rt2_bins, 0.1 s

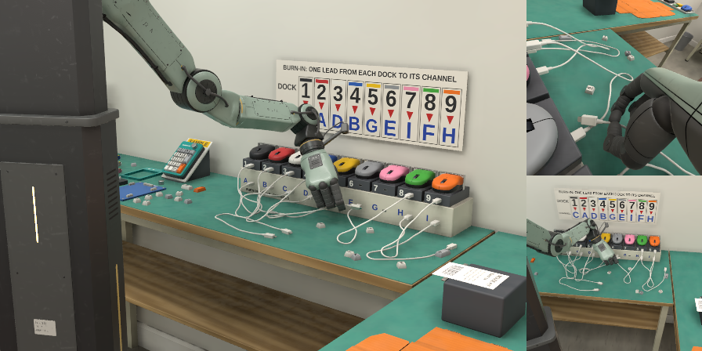R 412 -515 34, 12 -35 -93, -99 -12 -9, 0, tips 23 48 128, 28 61 130, 8 53 77, -14 50 68. Base. Camera -1298 -672 552, 95 20 -24, 21 -98 0

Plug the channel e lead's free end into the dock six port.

0 126 137 127 128 128 128 254 128 128 128 128 128 128 128 129 127 128 128 128 128 128 128
